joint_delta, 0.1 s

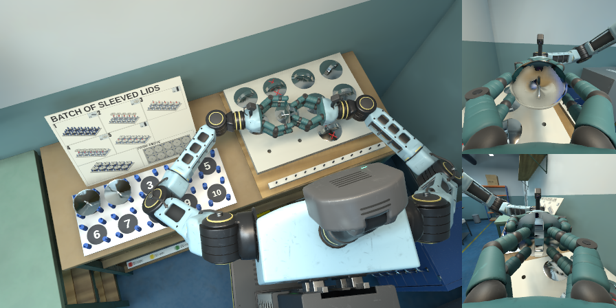R joints 31 42 -45 95 140 -53 1, 461 -22 1030, 1 100 0, 100 -1 0, 25, tips 18 -20 131, 19 21 131, -19 20 131, -19 -20 131. L joints 31 40 -47 96 140 -50 1, 460 3 1029, 2 -100 3, -100 -2 2, 77, tips 19 46 131, 19 -47 131, -19 -47 131, -19 46 131. Torso joints 733. Base. Camera -45 227 2057, 36 -3 -93, -10 -100 0

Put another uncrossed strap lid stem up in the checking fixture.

R491524517499512474493501t501500499i500501500m500501500r500500500 L493515510503507488497485t500490500i500515500m500514500r500487500 B500500500
